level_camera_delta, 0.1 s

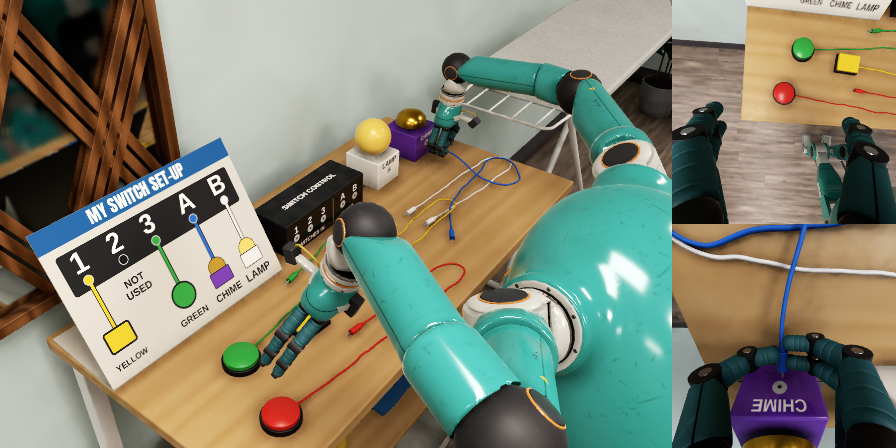R 264 913 1542, -6 100 5, -57 0 -82, 3, tips 0 -13 129, 12 7 130, -12 8 131. L -45 701 694, -32 92 23, 60 1 80, 126, tips 0 75 145, 12 -74 147, -12 -74 147. Base. Camera 1725, -1 60 80, 100 1 0

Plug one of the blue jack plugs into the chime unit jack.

R497499505500500500497t500514490i500488493m500487492 L500500500 B500500500
